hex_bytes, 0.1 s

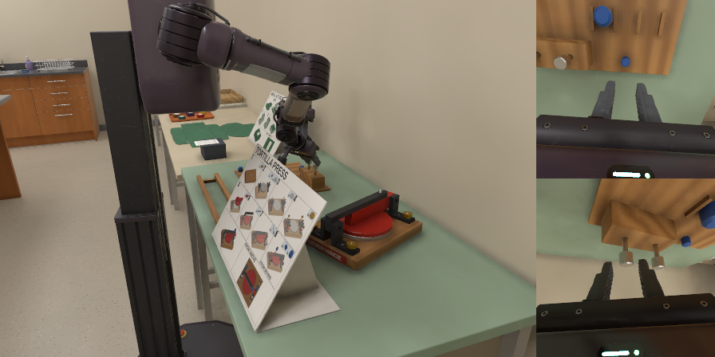R 151 468 1344, 48 71 51, -73 0 68, 34. L 128 428 1521, 0 100 0, -28 0 96, 28. Base. Camera 1396, -1 37 93, 100 2 0

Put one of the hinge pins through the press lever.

800801855800800800B12800800800800800800BFD800800800
